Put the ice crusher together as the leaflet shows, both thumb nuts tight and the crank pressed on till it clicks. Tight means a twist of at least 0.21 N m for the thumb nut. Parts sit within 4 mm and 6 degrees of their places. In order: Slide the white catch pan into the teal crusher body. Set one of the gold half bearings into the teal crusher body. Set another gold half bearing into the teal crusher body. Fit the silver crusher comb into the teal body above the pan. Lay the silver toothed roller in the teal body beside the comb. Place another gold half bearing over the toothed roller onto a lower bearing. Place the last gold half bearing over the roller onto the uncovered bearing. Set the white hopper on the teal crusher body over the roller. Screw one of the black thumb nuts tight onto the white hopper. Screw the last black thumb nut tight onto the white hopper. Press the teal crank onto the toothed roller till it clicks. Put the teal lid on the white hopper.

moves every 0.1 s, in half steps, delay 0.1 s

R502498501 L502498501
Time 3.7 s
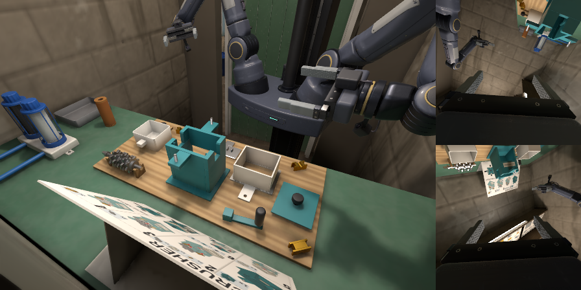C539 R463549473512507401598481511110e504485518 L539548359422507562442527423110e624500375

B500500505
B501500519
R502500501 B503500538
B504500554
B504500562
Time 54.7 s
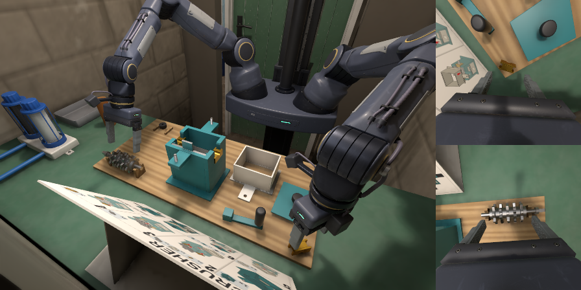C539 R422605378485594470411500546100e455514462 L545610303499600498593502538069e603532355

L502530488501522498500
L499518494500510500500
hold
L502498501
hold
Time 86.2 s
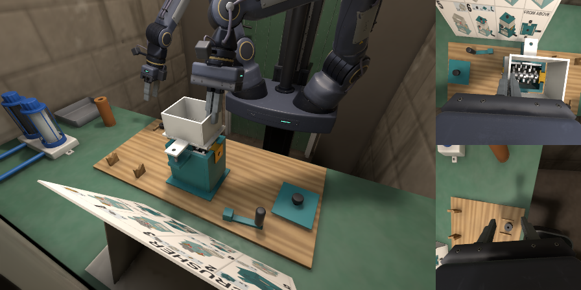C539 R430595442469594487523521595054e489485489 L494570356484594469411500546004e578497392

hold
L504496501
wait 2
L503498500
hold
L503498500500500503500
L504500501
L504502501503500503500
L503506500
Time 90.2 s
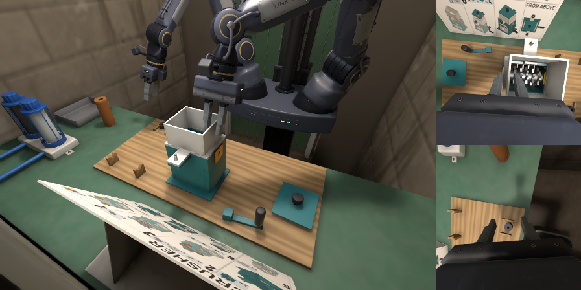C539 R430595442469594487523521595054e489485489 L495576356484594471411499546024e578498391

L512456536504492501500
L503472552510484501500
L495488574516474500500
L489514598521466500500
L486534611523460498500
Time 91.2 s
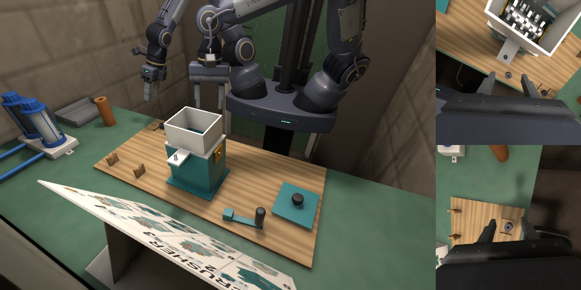C539 R430595443469594487523521595054e489485489 L491585398496600492400496497057e564498404

L492608553511478496500
L495602537510484498500
L498586524506490499500
L501568511503494500500
L503554505
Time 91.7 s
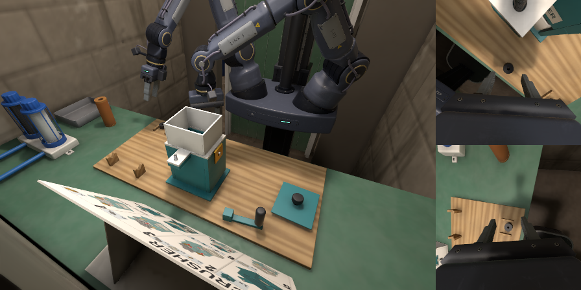C539 R430595442469594487523521595054e490485489 L488609409500600499402500481057e554507404

L503532503
hold
hold
hold
L500508500500502500500
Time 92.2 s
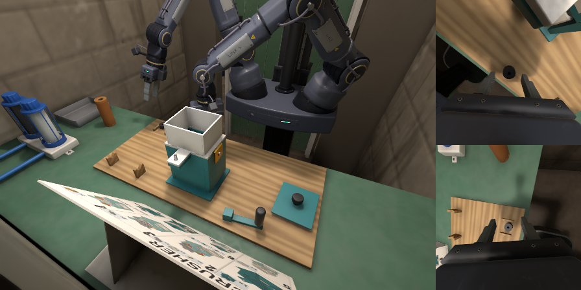C539 R430595443469594487523521595054e490485489 L489616409500600500402500480057e551510404

L498520499
L500528497
L501528498
L503522500
L502514501
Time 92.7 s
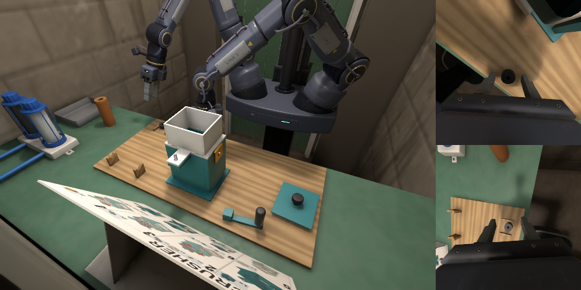C539 R430595442469594487523521595054e490485489 L488622409500600500402500481057e549513404

hold
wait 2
L502498501500500500460
L502498501500500500460
L503498500500500500460
L504498501
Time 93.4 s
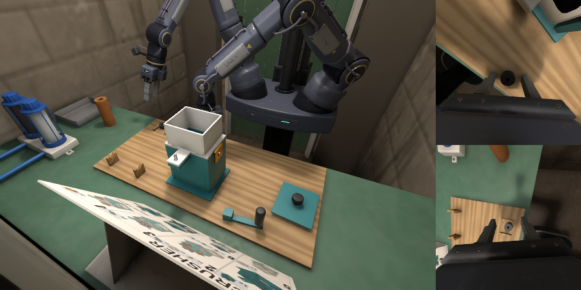C539 R430595443469594487523521595054e490485489 L488623409500600500402500481057e548515404

L504500501499500502460
L502500501499500502463
hold
hold
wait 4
L502474501
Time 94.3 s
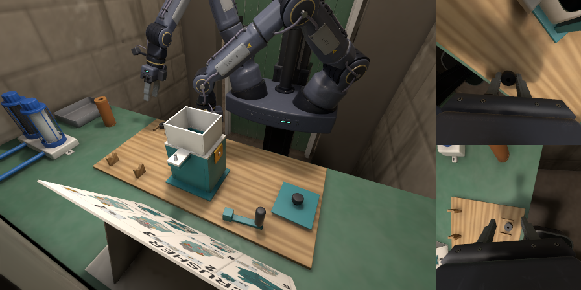C539 R430595442469594487523521595054e489485489 L488623409500600500402500481031e548514404

L503446500
L504418495e532464493
L505400491
L507390480501498498500
L509384471501496498500
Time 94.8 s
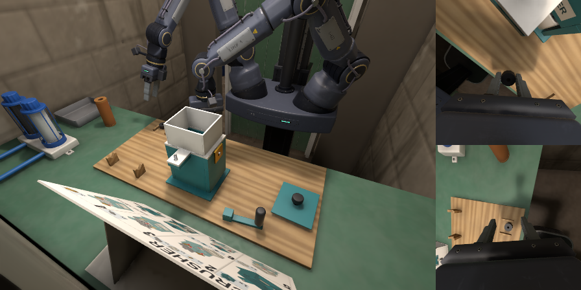C539 R430595442469594487523521595054e489485489 L488609408500600499402499481031e554507403

L513390456500494500500
L515400445500492500500
L515416435500492500500
L517438433500492500500
L514462439500492500500
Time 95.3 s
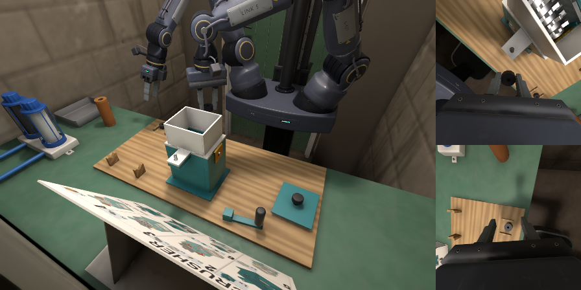C539 R430595442469594487523521595054e489485489 L491580394500600500403500475031e567498400

L514486449500492500500
L510508464
L508518478500496500500
L504516493
hold
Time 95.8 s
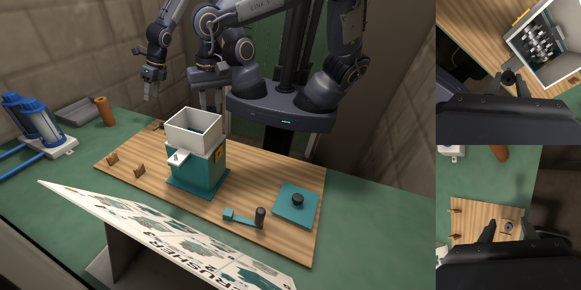C539 R430595442469594487523521595054e489485489 L493580384500600501405500470031e568499397

hold
hold
L503500500
L504502498497500500500
L504506498
L504506501
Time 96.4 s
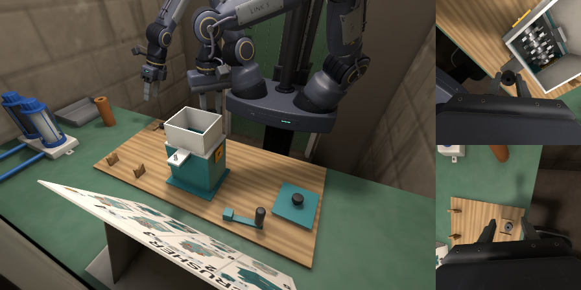C539 R430595442469594487523521595054e489485489 L493581384500600500405500470031e568500397

L503508503
L502508501
L502508501
L503508500
L503508500
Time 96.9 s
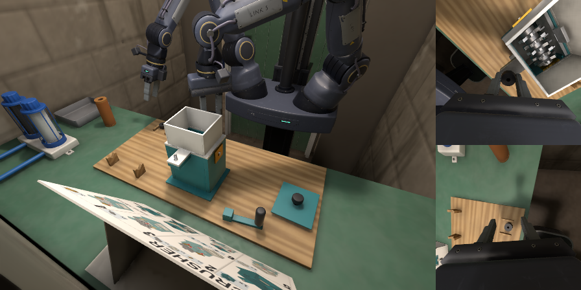C539 R430595442469594487523521595054e489485489 L493583384500600499405500470031e567500397

L503508500
hold
L503502500
hold
hold
L503500500500550500500e505510481
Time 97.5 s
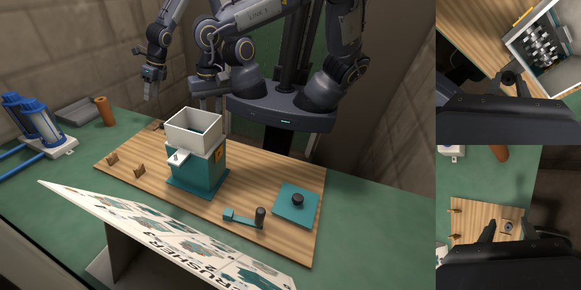C539 R430595443469594487523521595054e489485489 L493584384500600499405500470031e567500397

L503500500500598500500
L503500500500622500500
L503500500500626500500
L503500500500626500500
L503500500498624499500
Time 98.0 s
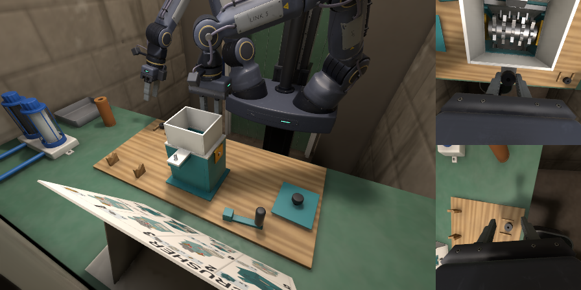C539 R430595442469594487523521595054e489485489 L493584384500600500416500555031e568503391

L503500503498626499500e504522467
L504500501498622499500
L504500501498624499500
L504500501498626499500
L504500501498622499500
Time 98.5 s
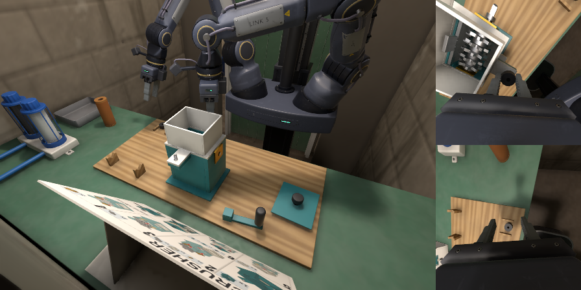C539 R430595443469594487523521595054e489485489 L493584384499600500522500597031e570509382

L504500501498626499500
L504500501498624499500e501526474
L504500501498626499500
L504500501498624499500
L504500501498624499500
